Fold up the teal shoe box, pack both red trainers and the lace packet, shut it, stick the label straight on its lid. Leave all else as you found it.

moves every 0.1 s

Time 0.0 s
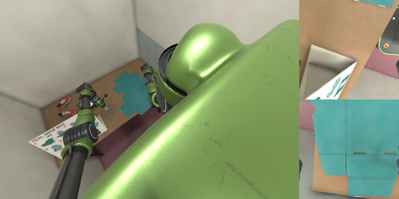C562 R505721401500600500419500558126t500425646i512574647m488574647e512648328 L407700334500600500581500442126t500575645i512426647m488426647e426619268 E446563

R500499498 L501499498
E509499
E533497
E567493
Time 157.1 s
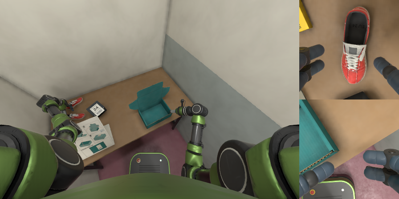C556 R556689345502591542600498500035t500473629i512525631m488525631e553659240 L327707348503598479487521597065t500542646i512460647m488459647e394634289 E500557

L502531500t500495500i500505500m500505500
L502527499t500495500i500505500m500505500
L501522499t500495500i500505500m500505500
L501514499500500501500t500495500i500505500m500505500
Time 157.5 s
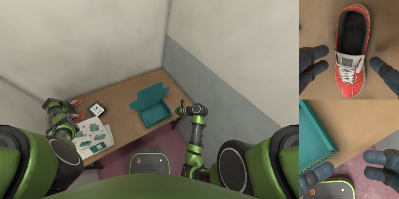C556 R556689345502591542600498500035t500473629i512525631m488525631e553659240 L327716348503598479486521597053t500536646i512465647m488465647e392631290 E500557

Lt500495500i500505500m500505500
Lt500495500i500505500m500505500
Lt500495500i500505500m500505500
Lt500495500i500505500m500505500
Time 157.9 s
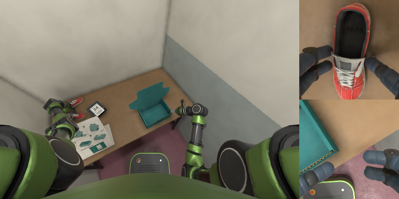C556 R556689345502591542600498500035t500473629i512525631m488525631e553659240 L327717348503598479486521597042t500530646i512471647m488470647e391630291 E500557

Lt500494500i500505500m500505500
Lt500494500i500505500m500505500
Lt500494500i500505500m500505500
Lt500494500i500505500m500501500
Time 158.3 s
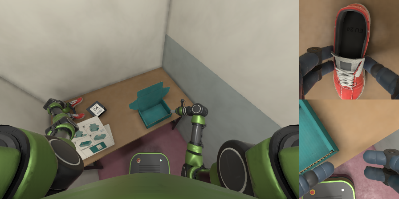C556 R556689345502591542600498500035t500473629i512525631m488525631e553659240 L327717348503598479486521597032t500524646i512475647m488474647e391630291 E500557

Lt500495498i500504499m500504499
Lt500484494i500512496m500513496
Lt500475489i500520493m500521493
Lt500473487i500522492m500523492
Lt500473487i500523492m500523492
hold
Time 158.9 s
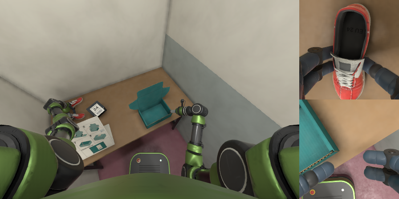C556 R556689345502591542600498500035t500473629i512525631m488525631e553659240 L327717348503598479486521597028t500521644i512476646m488475646e392630291 E500557

Lt500474488
Li500523491
hold
hold
L501497499
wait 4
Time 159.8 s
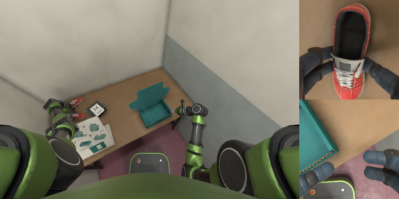C556 R556689345502591542600498500035t500473629i512525631m488525631e553659240 L327717348503598479486521597028t500521644i512476646m488475646e392630291 E500557

L502490499
L502481499
L502468499
L501458498
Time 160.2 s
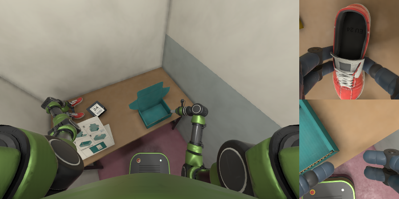C556 R556689345502591542600498500035t500473629i512525631m488525631e553659240 L328711348503598479486521597028t500521644i512476646m488475646e393632290 E500557

L501451499
L501451498
L501462499
hold
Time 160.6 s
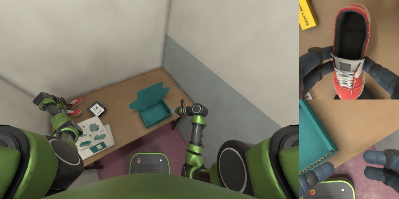C556 R556689345502591542600498500035t500473629i512525631m488525631e553659240 L327698348502598479486521597028t500521644i512476646m488475646e395635288 E500557

hold
hold
hold
hold
L514476505503503498500
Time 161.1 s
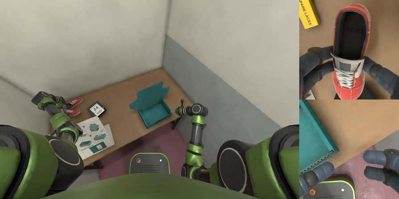C556 R556689345502591542600498500035t500473629i512525631m488525631e553659240 L328697348503598479486521597028t500521644i512476646m488475646e395635288 E500557

L527454512506506497500
L540436516508508496500
L548430516509509495500
L555430512508509495500
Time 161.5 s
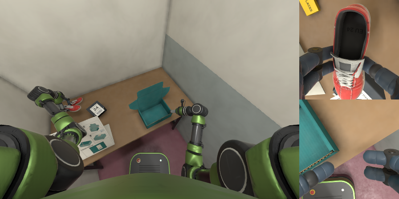C556 R556689345502591542600498500035t500473629i512525631m488525631e553659240 L337682353505599486493514599028t500521644i512476646m488475646e400638287 E500557

L560433509508508495500
L565439503507508495500
L570444499506507496500t500475489m500524491
L575452493505507496500
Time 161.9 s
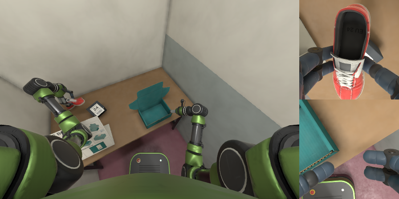C556 R556689345502591542600498500035t500473629i512525631m488525631e553659240 L355663355508599494502506600028t500521644i512476646m488475646e406642286 E500557

L580459488504507497500
L583468484503507498500
L585475480502507499500
L586483478502507499500
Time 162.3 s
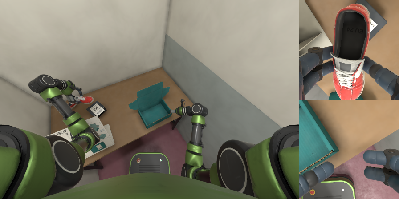C556 R556689345502591542600498500035t500473629i512525631m488525631e552659240 L380652352509600497510502600028t500521644i512477646m488475646e416648282 E500557

L586489476501507500500
L586496474500507500500
L586501473499508501500
L587507473499509501500
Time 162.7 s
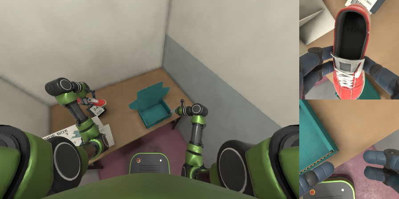C556 R556689345502591542600498500035t500473629i512525631m488525631e552659240 L402649346508600498516501599028t500521644i512477646m488475646e429654275 E500557

L586511473499510502500
L585515474498512503500
L584519475498513503500
L584522478498516503500
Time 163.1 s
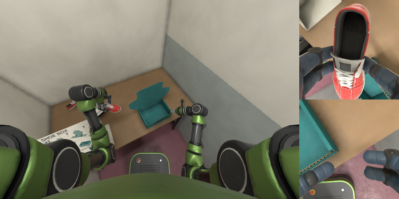C556 R556689345502591542600498500035t500473629i512525631m488525631e552659241 L432654337503600495528504596028t500521644i512477646m488475646e440658263 E500557

L583526480497518503500
L583530484497521504500
L582533487497524504500
L581536493497529505500
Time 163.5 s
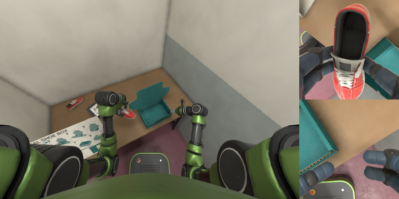C556 R556689345502591542600498500035t500473629i512525631m488525631e552659241 L457662332497600492547508588028t500521644i512477646m488475646e444659254 E500557

L580539500497533504500
L577541510497540504500
L574543519498545504500
L567542529498550504500
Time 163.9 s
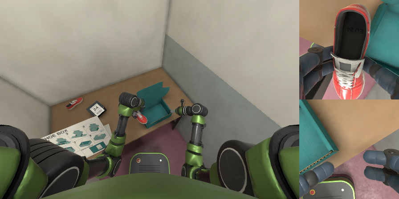C556 R556689346502591542600498500035t500473629i512525631m488525631e552659241 L480675334488599491576515563028t500521644i512477646m488475646e447659257 E500557

L559540538498553504500
L550535545498554503500
L540530546498551503500
L527520535498538501500
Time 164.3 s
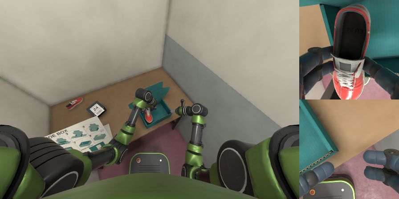C556 R556689345502591542600498500035t500473629i512525631m488525631e552659240 L497686346479598498597521513028t500521644i512477646m488475646e455655271 E500557

hold
hold
hold
hold
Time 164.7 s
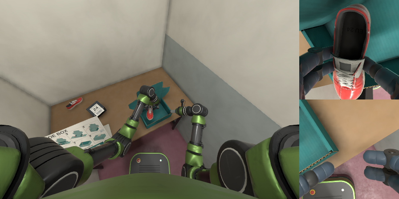C556 R556689345502591542600498500035t500473629i512525631m488525631e552659240 L500689351479598501598521494028t500521644i512477646m488475646e458653277 E500557

hold
hold
L500499500
L499500500
hold
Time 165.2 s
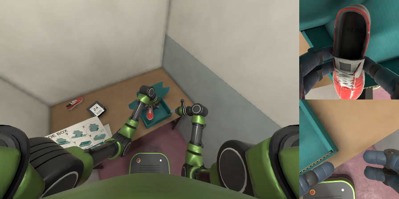C556 R556689345502591542600498500035t500473629i512525631m488525631e552659240 L500689351479598501598521494028t500521644i512477646m488475646e458653277 E500557

L498500500
hold
hold
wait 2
L500510499
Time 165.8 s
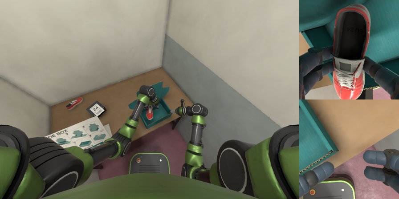C556 R556689345502591542600498500035t500473629i512525631m488525631e552659240 L500690352479598501598521494028t500521644i512477646m488475646e458653277 E500557

L501521499
L501533499
L500537499501501500500
L500540499
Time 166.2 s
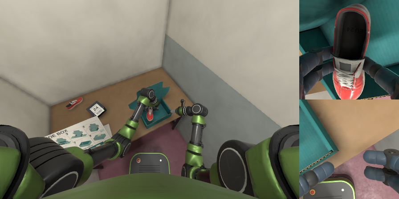C556 R556689345502591542600498500035t500473629i512525631m488525631e552659240 L501698352479598501598521494028t500521644i512477646m488475646e457654276 E500557

L499540499
L499539499500500500500
L499536499
L499530499
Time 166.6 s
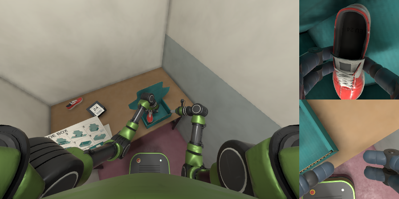C556 R556689345502591542600498500035t500473629i512525631m488525631e552659240 L500710352479598501597521493028t500521644i512477646m488475646e457654275 E500557

L499524499t500476490i500524491
L500515499
hold
hold
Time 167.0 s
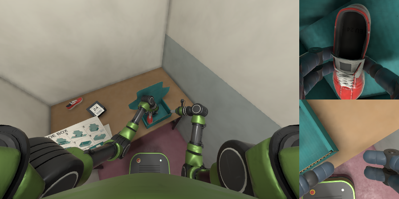C556 R556689345502591542600498500035t500473629i512525631m488525631e552659240 L500716352479598501597521493028t500522645i512477646m488476646e457654275 E500557

hold
hold
hold
L499499498
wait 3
Lt500481493i500518494m500519494
Lt500493498i500506498m500507498
Lt500501500i500499500m500499500
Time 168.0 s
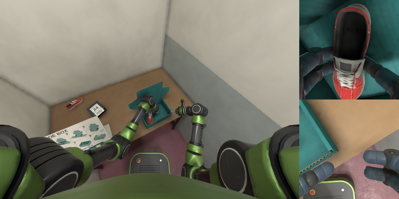C556 R556689345502591542600498500035t500473629i512525631m488525631e552659240 L500717352479598501597521493031t500523645i512476646m488475646e457654275 E500557

Lt500502500i500498500m500498500
Lt500503500i500497500m500497500
Lt500503500i500496500m500496500
Lt500513500i500490500m500489500
Lt500511500m500492500
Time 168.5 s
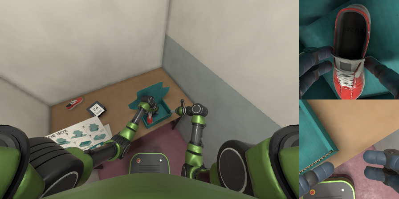C556 R556689345502591542600498500035t500473629i512525631m488525631e552659240 L500717352479598501598521493041t500528645i512471647m488470646e457654275 E500557

hold
hold
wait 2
L499498499
L499486499
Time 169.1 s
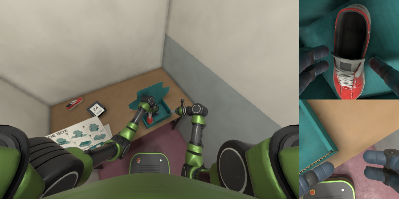C556 R556689345502591542600498500035t500473629i512525631m488525631e552659240 L500716352479598501597521493055t500536645i512465646m488465646e457654275 E500557

L500472499
L500454499
L500441499
L500432499
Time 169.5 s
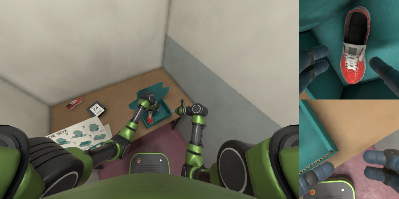C556 R556689345502591542600498500035t500473629i512525631m488525631e552659240 L501703352479598501598521493055t500536645i512465646m488464646e457654275 E500557

L499431499
L499448499
L499469499
hold
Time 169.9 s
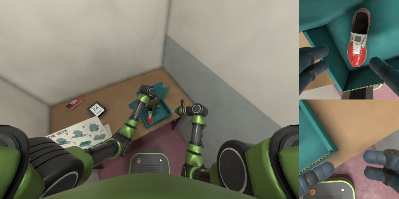C556 R556689345502591542600498500035t500473629i512525631m488525631e552659240 L500688352479598501598521493055t500536645i512465646m488464646e458653277 E500557

hold
hold
hold
B500500499
B499505490
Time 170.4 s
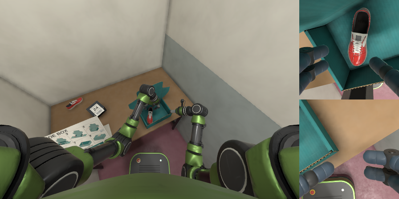C556 R556689345502591542600498500035t500473629i512525631m488525631e552659240 L500687352479598501598521493055t500536645i512465646m488464646e458653278 E500557

B498513474
B497522456
B497528442
B497533434
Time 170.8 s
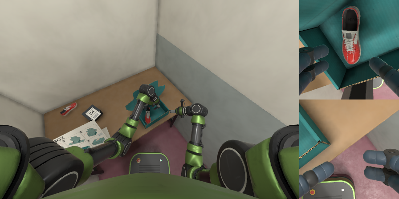C556 R555689345501591542600498500035t500473629i512525631m488525631e551659240 L500687351479598501597521493055t500536645i512465646m488464646e457653278 E500557

B497533433
B496530439
B497524451
B498516467
